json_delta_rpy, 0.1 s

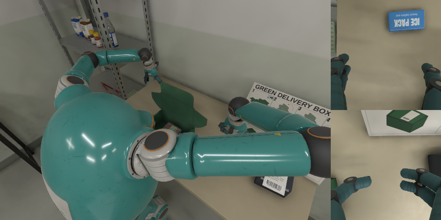R 422 -301 906, 22 0 -98, -2 -100 0, 46, tips 0 -32 129, 12 31 131, -12 31 131. L 524 285 899, 20 1 -98, 6 -100 0, 126, tips 0 76 145, 12 -74 147, -12 -74 147. Base. Camera -118 -417 1573, 51 50 -70, 65 -76 -7

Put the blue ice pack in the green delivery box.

{"right": {"grip": 0.37}, "left": {"position": {"x": 20.7, "y": -9.2, "z": -2.1}, "rotation": {"roll": 0.1, "pitch": -0.1, "yaw": 0.2}}}
